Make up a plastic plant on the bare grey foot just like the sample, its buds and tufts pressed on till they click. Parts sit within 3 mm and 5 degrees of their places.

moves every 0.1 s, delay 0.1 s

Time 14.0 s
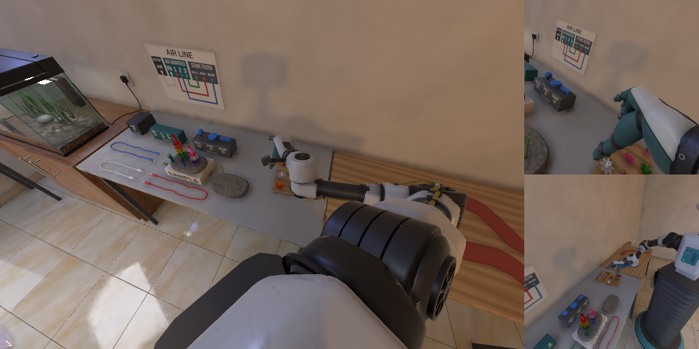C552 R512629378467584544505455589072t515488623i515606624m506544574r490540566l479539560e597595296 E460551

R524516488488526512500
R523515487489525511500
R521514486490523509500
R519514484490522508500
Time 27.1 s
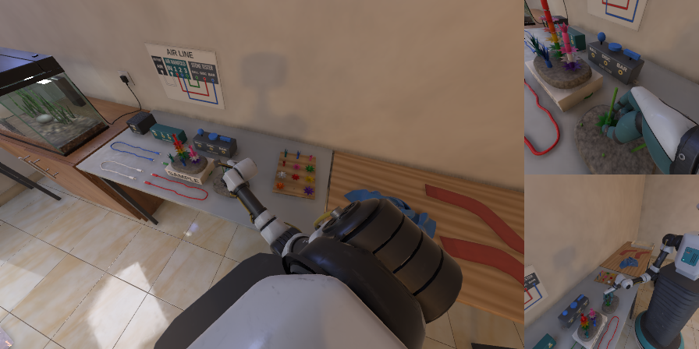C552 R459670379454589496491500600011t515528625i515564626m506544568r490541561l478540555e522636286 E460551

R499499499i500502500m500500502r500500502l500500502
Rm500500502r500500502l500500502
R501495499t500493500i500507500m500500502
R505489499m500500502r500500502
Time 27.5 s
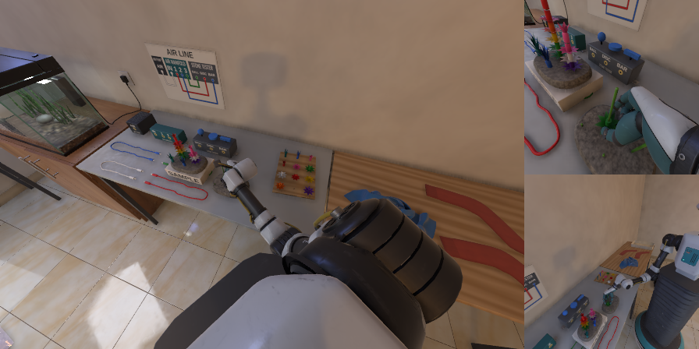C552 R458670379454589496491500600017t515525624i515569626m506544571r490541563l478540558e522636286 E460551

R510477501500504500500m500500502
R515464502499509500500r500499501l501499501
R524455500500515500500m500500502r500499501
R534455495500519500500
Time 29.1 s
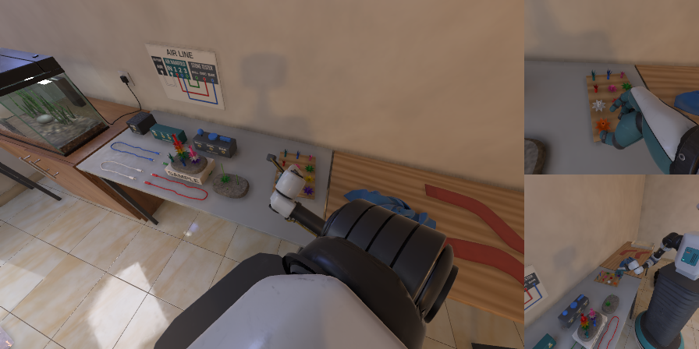C551 R526656365468588534573500568027t515518624i515576626m506544575r490540566l479539559e575627273 E460551

R558512488500521499500
R557512487499521499500
R549513488499519500500
R538512491500516500500
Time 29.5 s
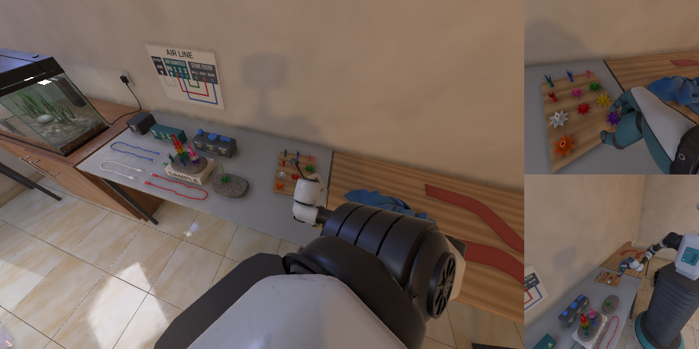C551 R549661361478588541589500546027t515518624i515576626m506544575r490540566l479539559e595609277 E460551

R522510495500512500500
R510506498500508499500
R501503499
hold
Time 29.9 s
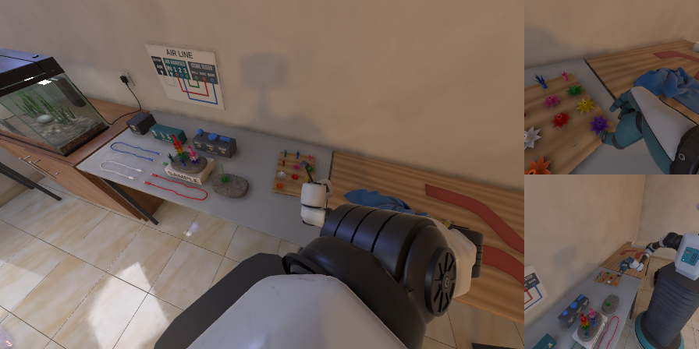C551 R558665359484588544594500533027t515518624i515576626m506544575r490540566l479539559e599602278 E460551

hold
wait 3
R498499502
hold
hold
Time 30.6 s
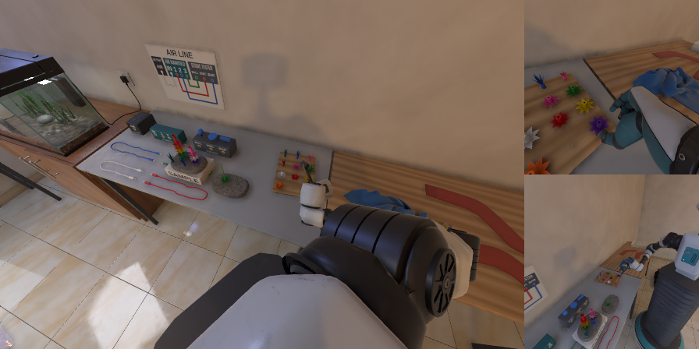C551 R558665359485588544594500533027t515518624i515576626m506544575r490540566l479539559e598604277 E460551

hold
R496510507t500509500i500491500
R494521514t500512500i500488500
R494524513t500512500i500487500
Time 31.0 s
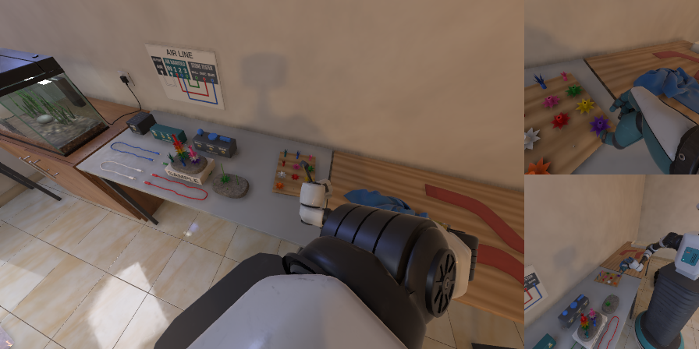C551 R558666360485588544594500533024t515520625i515574626m506544575r490540566l479539559e597606277 E460551

R496517508t500511500i501489500
R498509503t499504500i500494500
Rt499504500i500496500
Rt500502499i500496499m500500499
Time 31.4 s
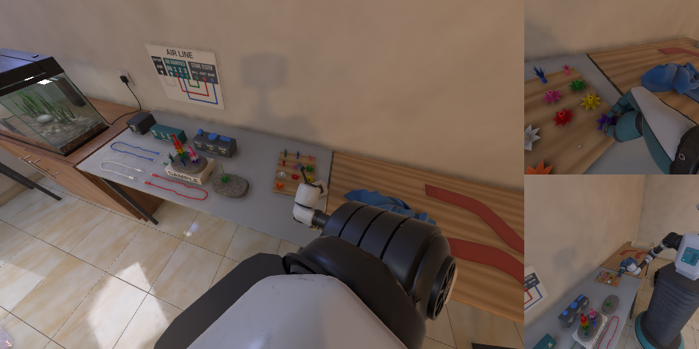C552 R557674364485588544594500533003t515533625i516559626m506544575r490540566l479539559e589616273 E460551

Rt501505498i501493498m500500497r500500498l500500498
Rr500500497
Rt501505499m500500497l500500497
Rm500500497r500500497
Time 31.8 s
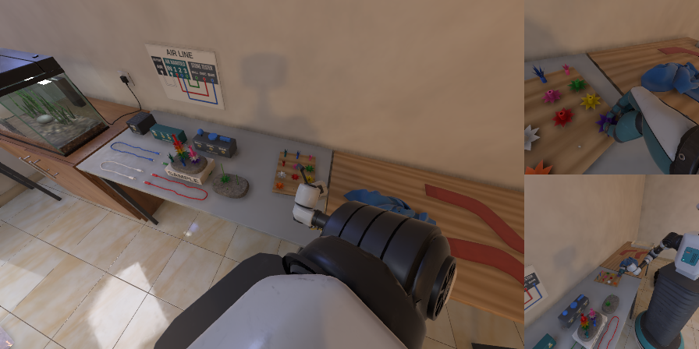C551 R556674364485588544594500533001t515534624i516557625m506544572r491540564l479539558e589616273 E460551

Rm500500497l500501498
Rm500500497r499501498l500501498
hold
hold
R498494500
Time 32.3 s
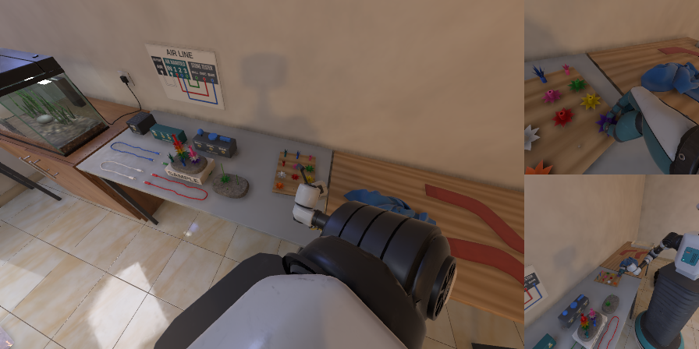C551 R556674364485588544594500533001t515534624i516557625m506544568r490541561l478540555e589616273 E460551

R498489500
R499482500
R498479501500499500500
R490479502500494500500
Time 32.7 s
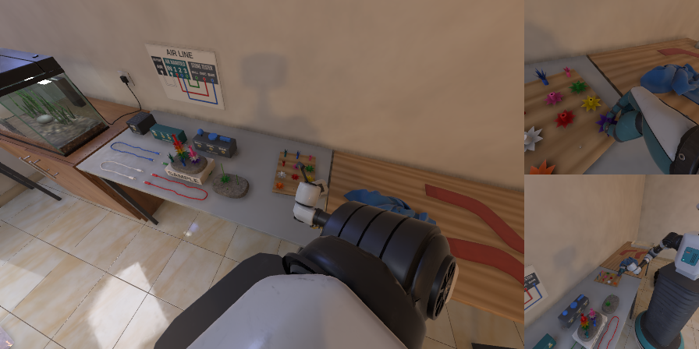C551 R556671364485588544594500533001t515534624i516557625m506544568r490541560l478540554e591614275 E460551

R479483503500489500500
R467485504500484500500
R458485506500481500500
R453485507500480500500
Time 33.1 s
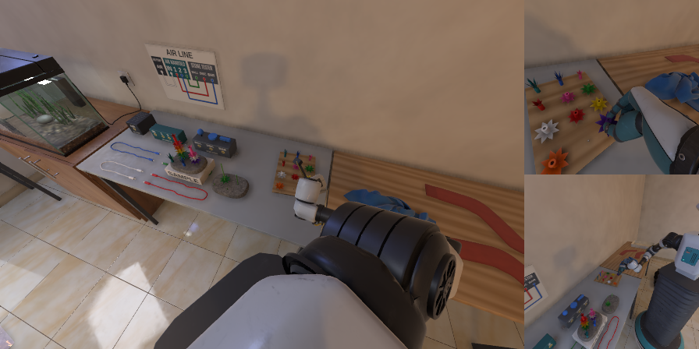C552 R550664365479588542590500544001t515534624i516557625m506544568r490541560l478540554e593610277 E460551

R453486507500480500500
R452486507500480500500
R453487507500480500500
R453487508500480500500
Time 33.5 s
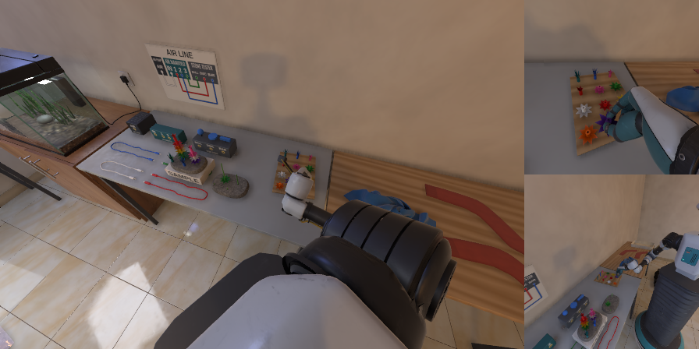C551 R532659367469588535575500566001t515534624i516557625m506544568r490541560l478540554e584620276 E460551

R453486507500480500500
R453486507500480500500
R453487507500480500500
R452487508501480500500
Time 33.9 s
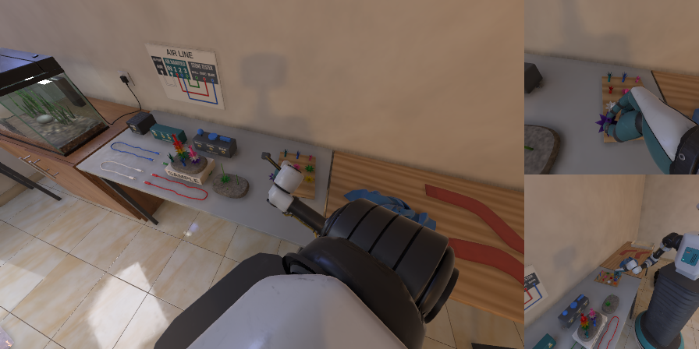C551 R514654370461589525555500584001t515534624i516557625m506544568r490541560l478540554e571628277 E460551

R452487507501480500500
R452487507500480501500
R454488507500481500500
R461490505500483500500
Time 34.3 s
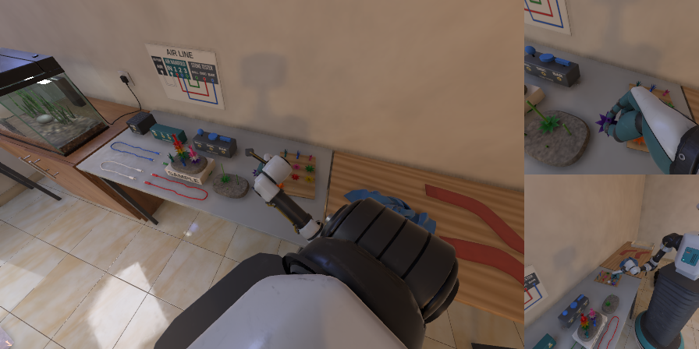C551 R496650372456588514530500595001t515534624i516557625m506544568r490541560l478540554e556634281 E460551

R470493503500486500500
R482495501500491500500
R491498500500495501500
hold
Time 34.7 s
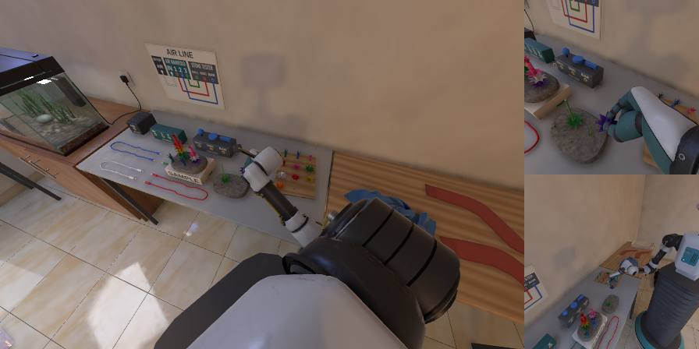C552 R484647374454589505512500599001t515534624i516557625m506544568r490541560l478540554e546635285 E460551

hold
hold
hold
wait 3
R500498498
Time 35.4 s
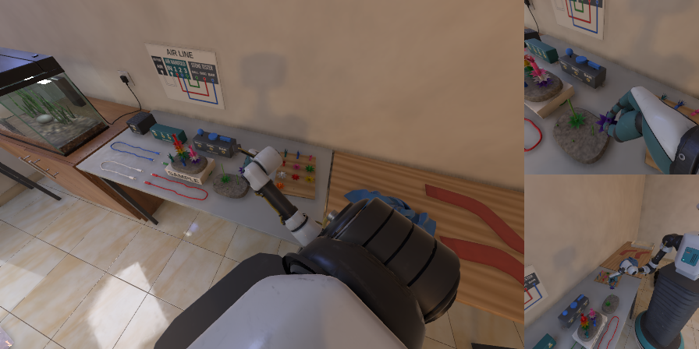C552 R483647374453588505510500599001t515534624i516557625m506544568r490541560l478540554e546635285 E460551

hold
hold
hold
R487500498500500499500
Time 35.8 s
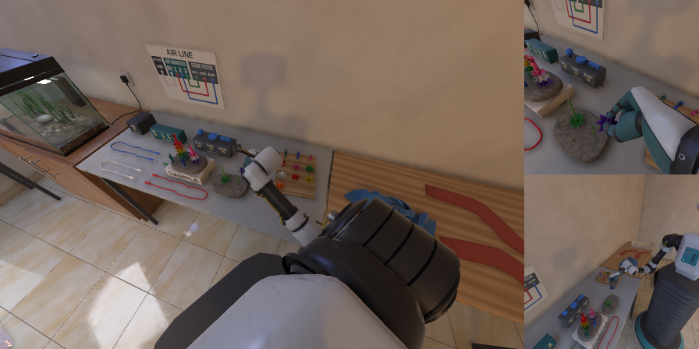C552 R483647373453588505510500599001t515534624i516557625m506544568r490541560l478540554e546635285 E460551

R476502496500500498500
R473503495
R480504496
R490504498
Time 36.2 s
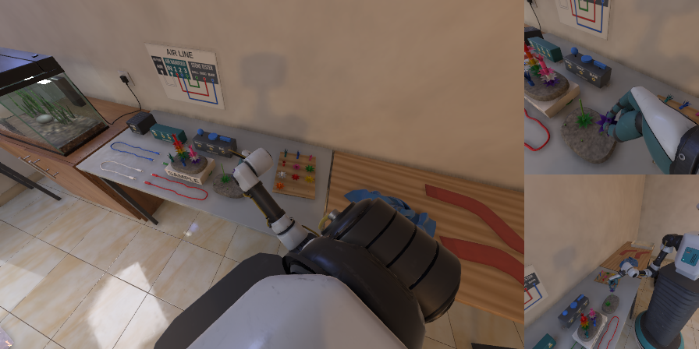C552 R476648372454589504510500599001t515534624i516557625m506544568r490541560l478540554e535637282 E460551

R497505499
R500505499
R500505499
R499505499
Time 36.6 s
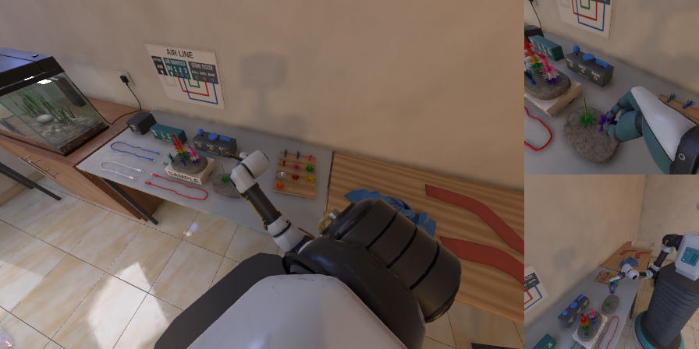C552 R474651372454589504510500599001t515534624i516557625m506544568r490541560l478540554e532638281 E460551

R499507499
R499511499
R499516499
R500522499
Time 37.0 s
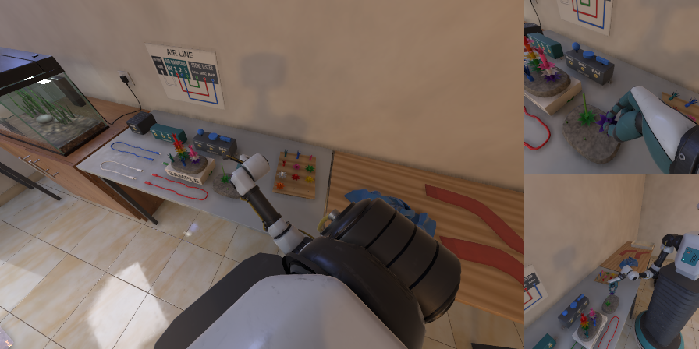C552 R474654372454589504510500599001t515534624i516557625m506544568r490541560l478540554e533638280 E460551

R500528499
R500531499
R499530499
R499521499
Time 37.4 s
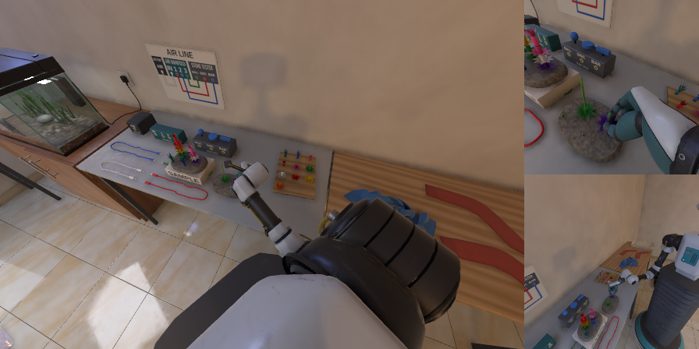C552 R474666372454589504510500599001t515534624i516557625m506544568r490541560l478540554e533638277 E460551

R500512499
hold
hold
hold
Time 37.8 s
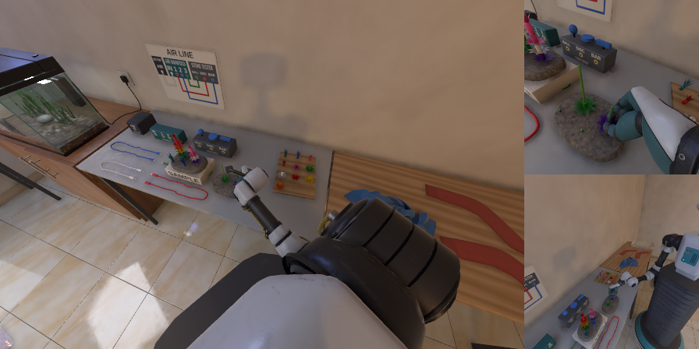C552 R474671372454589504510500599001t515534624i516557625m506544568r490541560l478540554e534639276 E460551

R499499499500499499500t500504499i500497499r500500499
R499499500500498499500t500501500i500499500r500500499
Rt500499500i500501500r500500501
Rt500497500i499503500r500500501
Rt500495500i499505500
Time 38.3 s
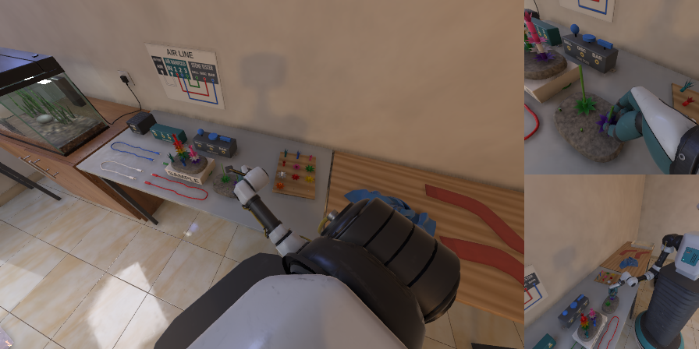C551 R474671372455589504508500600003t515533625i516558626m506544568r490541560l478540554e534638276 E460551

Rt500490500i499511500m500500502r500500502l500500502
Rt500493500i499509500m500499504r500499503l501498503
Rt500495500i500506500r500499503
Rt500499500m500499503r500500502l501499503
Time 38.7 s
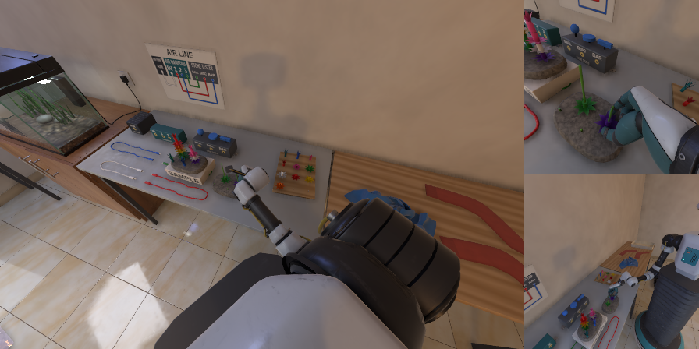C552 R474671372455589504508500600016t515525624i515568626m507544571r490540563l479539557e534638276 E460551

R500497499t500496500i500504500m500500502r500500502
R502493498t501494500i500507500m500500502r500500502
R507489499
R519487502500505501500t500497500
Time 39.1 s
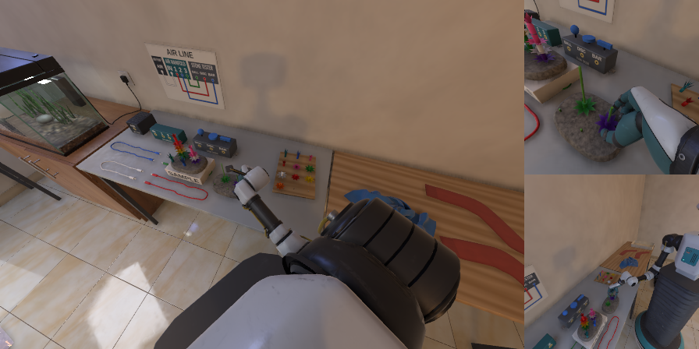C552 R475669372455589504508500600023t515520624i515573626m507543574r490540566l479539559e534638276 E460551

R533487505500511501500
R545491508501516501500
R552495510501517501500
R555497511501516501500
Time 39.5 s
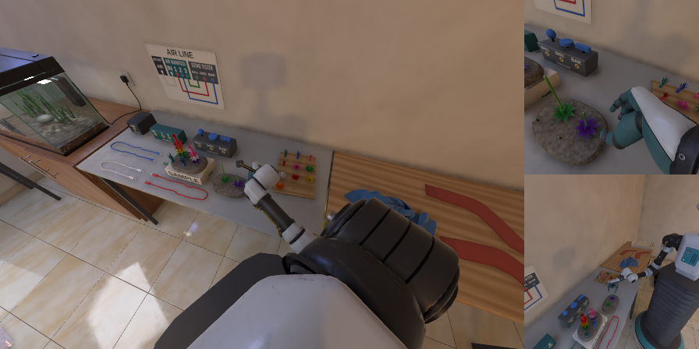C552 R488666375455589511523500597025t515519624i515575626m507543574r490540566l479539559e544637277 E460551

R556497511500516501500
R555497511500517501500
R555498511501517501500
R554499511501517501500
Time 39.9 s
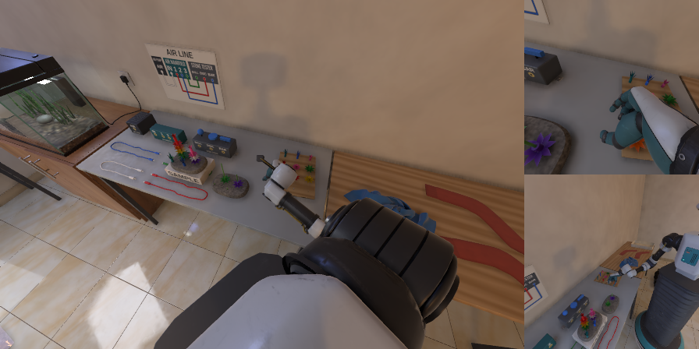C552 R510665380457588521544500590025t515519624i515575626m507543574r490540566l479539559e564631280 E460551

R555500512501517501500
R554500513501518501500
R554501513501518501500
R554500513501518501500
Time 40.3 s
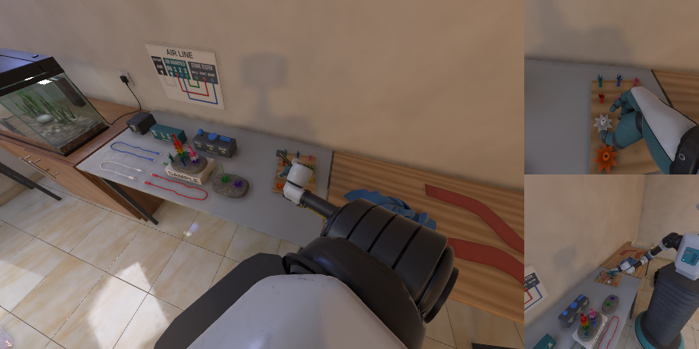C552 R531665385461586532563500577025t515519624i515575626m507543574r490540566l479539559e581620285 E460551

R555500512501517501500
R555498511501516501500
R554496510501516500500
R546495509501514500500
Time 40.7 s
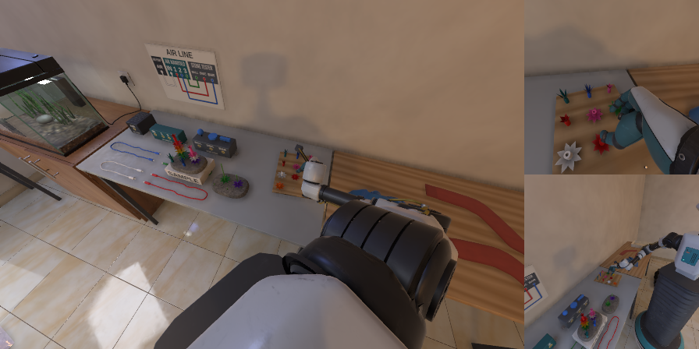C552 R553666390468585541579500562025t515519624i515575626m507543574r490540566l479539559e593605290 E460551

R536496508501512500500
R521499505501508500500
R509501503500505500500
hold
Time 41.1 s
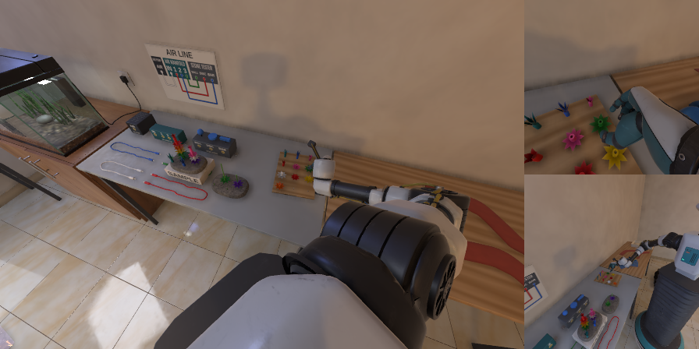C552 R566665393474585546587500550025t515519624i515575626m507543574r490540566l479539559e598594295 E460551

hold
hold
R497509507t500507500i500494500
R494519514t500513500i500488500
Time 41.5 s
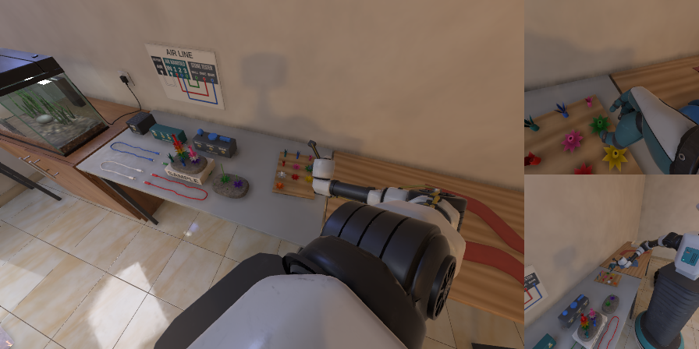C552 R566666393474585546587500549025t515519624i515575626m507543574r490540566l479539559e597596295 E460551

R492522514t500513500i500487500
R493517509t500512500i501488500
R496509504t500503499i500495499
Rt500503500i500496500
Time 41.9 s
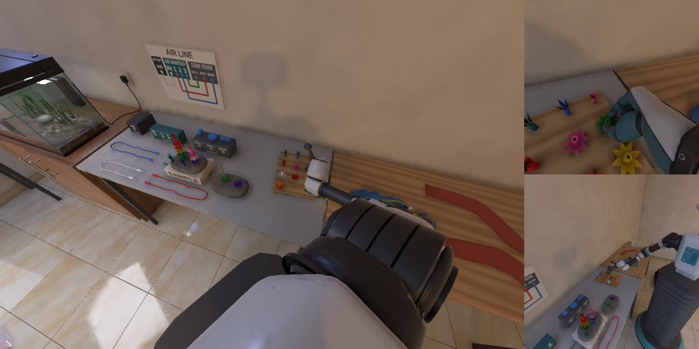C552 R564673398474585546587500549003t515534625i516560626m507543574r490540566l479539559e588610292 E460551

Rt500502499i500496499
R499498499t500505499i501494499m500500497r500501498l500501498
Ri501494498r500500497
Rm500500497r500500497l500500497
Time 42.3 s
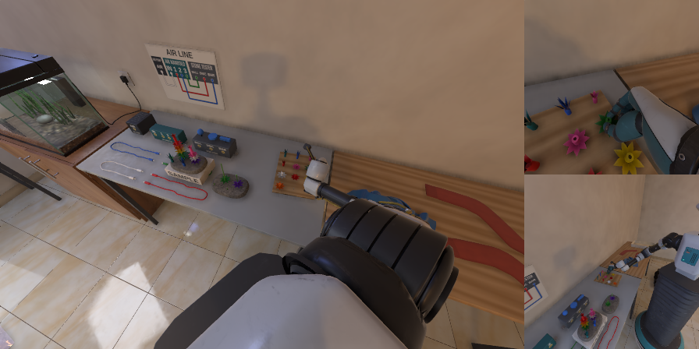C552 R564674398474585546587500549001t515535624i516557625m507543572r490540565l479539558e586612292 E460551

Rt501505499m500500497r500500497l500500498
Rm500500497l500501498
Rr500501498
hold
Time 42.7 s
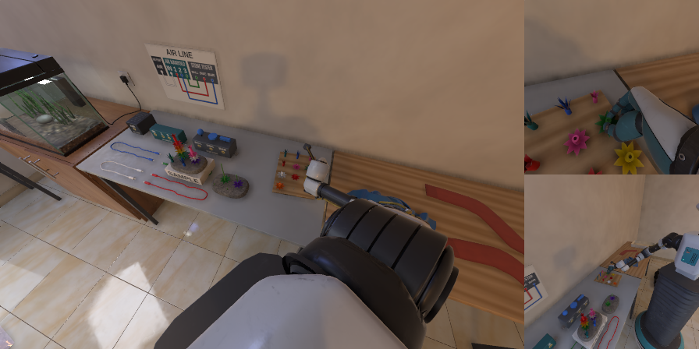C552 R564674398474585546587500549001t515535624i516557625m507544569r490540561l478540555e586612292 E460551

hold
R499494500
R499489500
R500482500
R498478499500499500500
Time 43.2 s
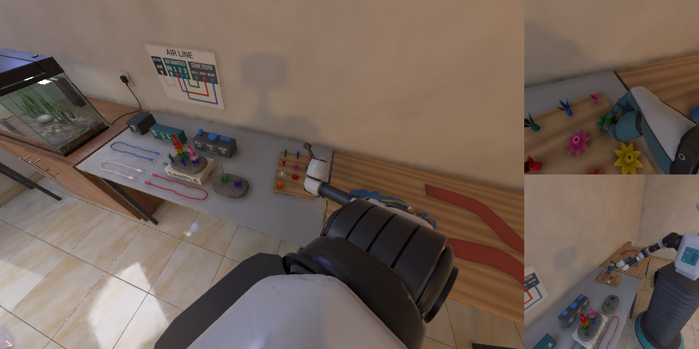C552 R564672398474585546587500549001t515535624i516557625m507543568r490541561l478540555e587611292 E460551

R488477498501494500500
R477479495500488500500
R464480493500483500500
R455479492500481500500
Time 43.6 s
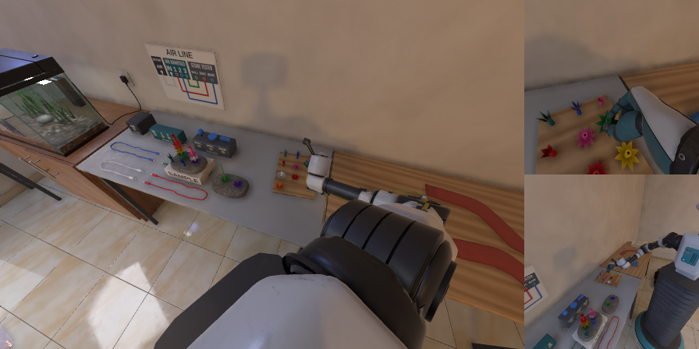C552 R559664397470585544582500558001t515535624i516557625m507543568r490541561l478540555e593603295 E460551

R449479491500480500500
R447478490500479500500
R447478490500479500500
R447479490500480500500
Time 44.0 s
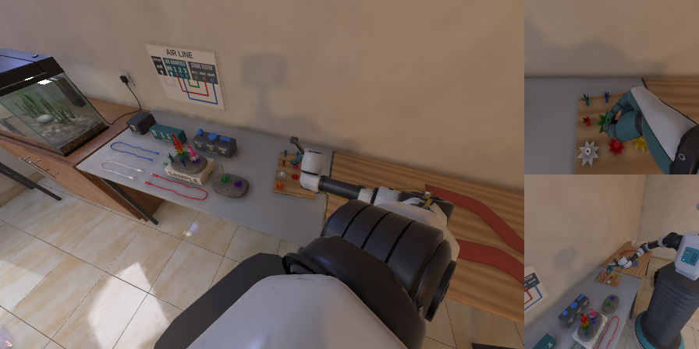C552 R539656393459585534564500577001t515535624i516557625m507543568r490541561l478540555e594600296 E460551

R446479491500480500500
R445480491500480500500
R445481492500481500500
R444483492500482500500
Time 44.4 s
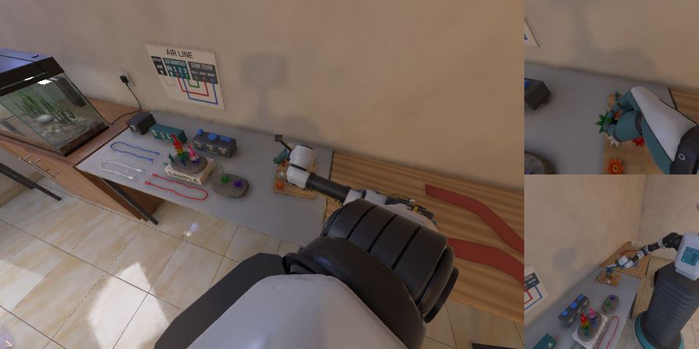C552 R519649389452585522541500591001t515535624i516557625m507543568r490541561l478540555e588608296 E460551

R443483493500482500500
R443484493500482500500
R443485493500482500500
R443486493500483500500
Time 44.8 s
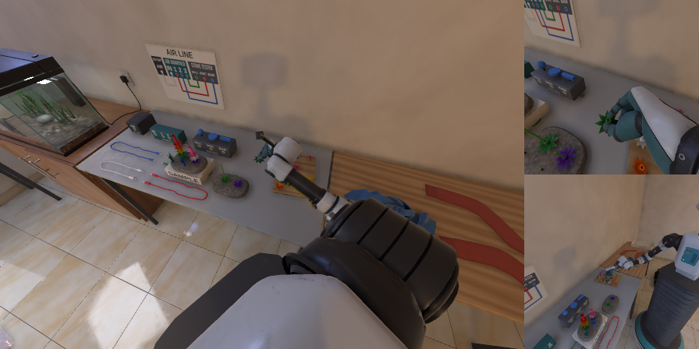C552 R497643386448585510518500598001t515535624i516557625m507543568r490541561l478540555e571622296 E460551

R443485493500483500500
R444485492500483500500i500497499m500501499r500501499l501500499
R452487493500484500500
R464490494501486500500
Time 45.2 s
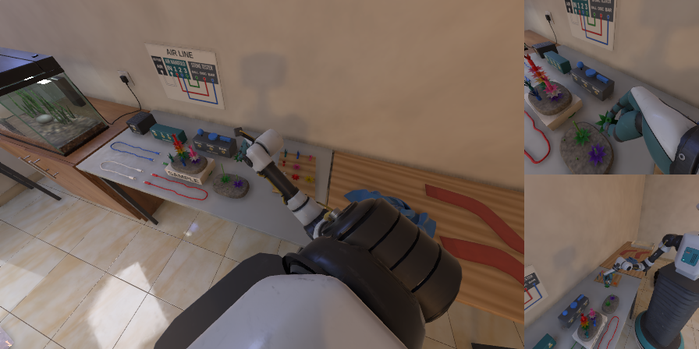C552 R476638383447585498496500600001t515535624i516557625m507544568r490542560l479540554e547630298 E460551

R479494496501491500500
R490497497500495500500
hold
R499498499500499500500
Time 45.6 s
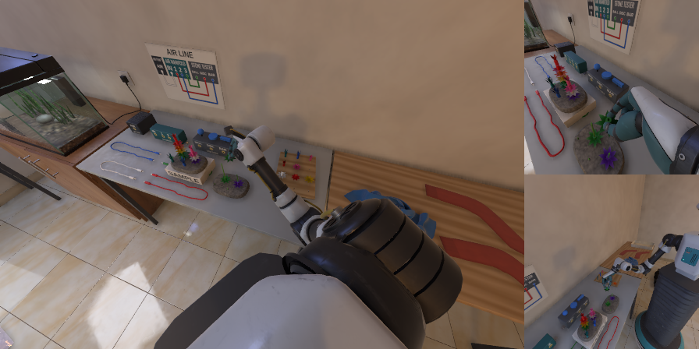C552 R468636382448585492484500599001t515535624i516558625m507544567r490542560l479540554e537631300 E460551

hold
hold
R486499495
R475501491
R472502490
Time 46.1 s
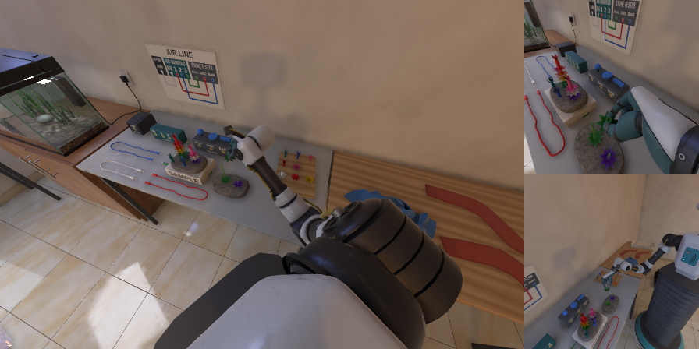C552 R467636381448585492484500599001t515535624i516558625m507544567r490542560l479540554e535631299 E460551

R479502492
R490504496
R497505498
R500505499
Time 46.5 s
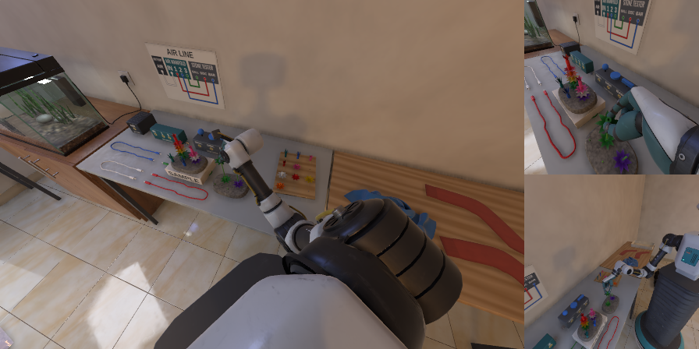C552 R459638379448585492484500599001t515535624i516558625m507544567r490542560l479540554e525632296 E460551

R500505498
R499505498
R499507498
R500513499
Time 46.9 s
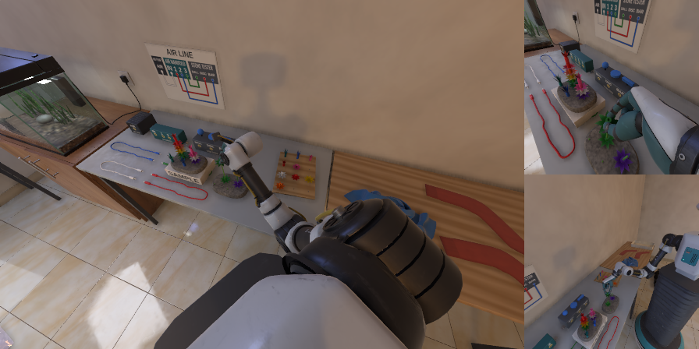C552 R458641379448585492484500599001t515535624i516558625m507544567r490542560l479540554e525633294 E460551

R500521499
R500531499
R500537499
R500541499
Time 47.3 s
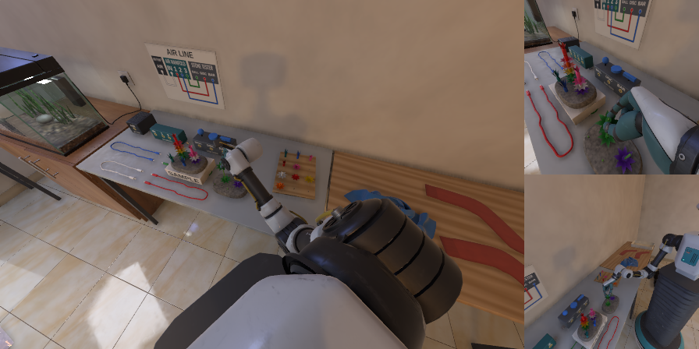C552 R458648379448585492484500599001t515535624i516558625m507544567r490542560l479540554e526634292 E460551

R500539499
R500529498
R500515498
hold
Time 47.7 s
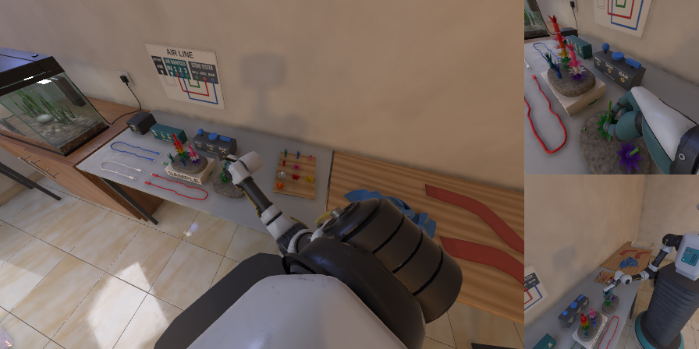C552 R459664379448585491484500599001t515535624i516558625m507544567r490542560l479540554e527635289 E460551

hold
hold
hold
hold
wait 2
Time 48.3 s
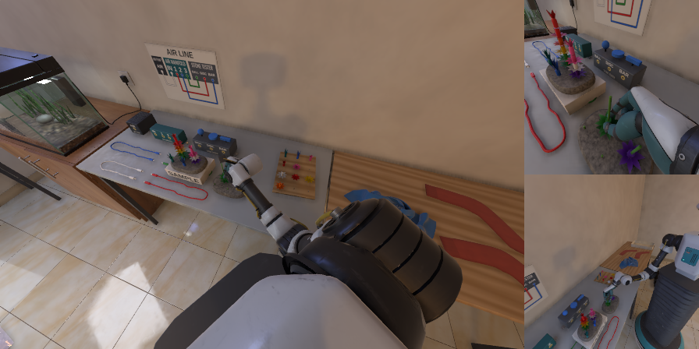C552 R459665379448585492484500599001t515535624i516558625m507544567r490542560l479540554e527635288 E460551

R500498499
hold
hold
R500498499500499500500t500502499i500498499
R500498499500498500500t500501500i500500501
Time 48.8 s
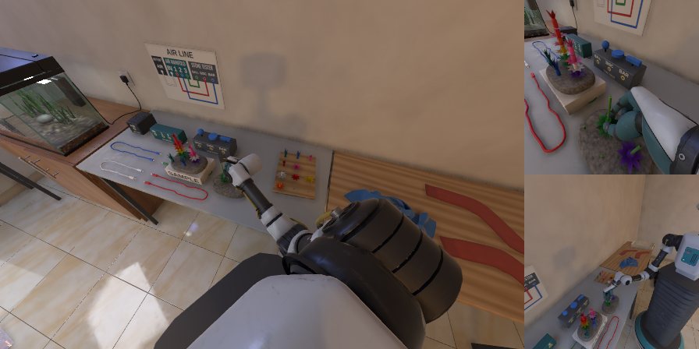C552 R459665379448585492484500599001t515535624i516558625m507544567r490542560l479540554e527635288 E460551

Rt500498500i500502500
Rt500495500i500504500
Rt500490500i499509499m500500502r500499502l500500501
Rm500499503r500498503l500499502
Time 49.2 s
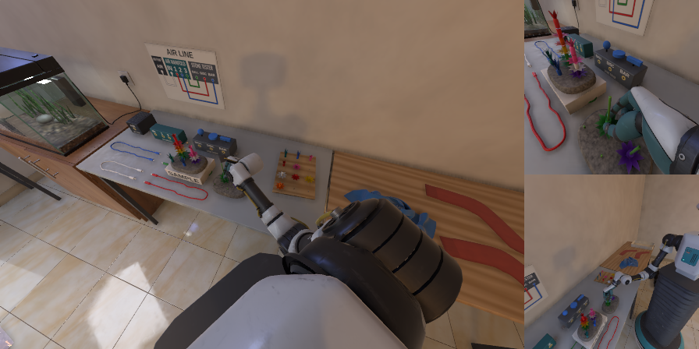C552 R459665379448585491482500598004t515533624i516560626m507544567r490542560l479540554e527635289 E460551

Rt500495500m500498504r500498503l500500503
Rm500499504r500499503
R502495500t500493500i500508500l500500502
R505490500i500507500r500500502
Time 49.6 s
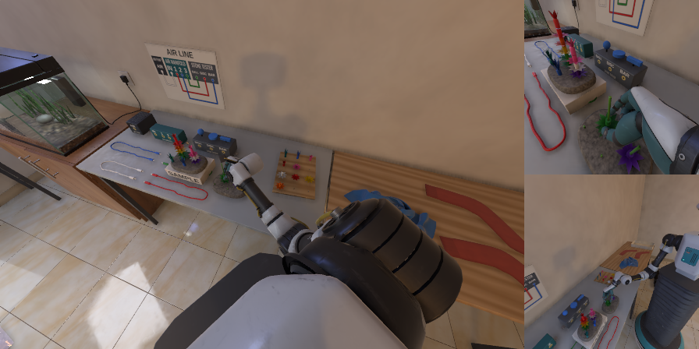C552 R459665379448585491482500598015t515525624i515568625m507543572r490540563l479540557e527635289 E460551

R514484506500504499500m499501501l500500501
R524480514500509499500r500501502l500500501
R538481518500515499500m500500501
R549486517500518498500m500500501l500499501
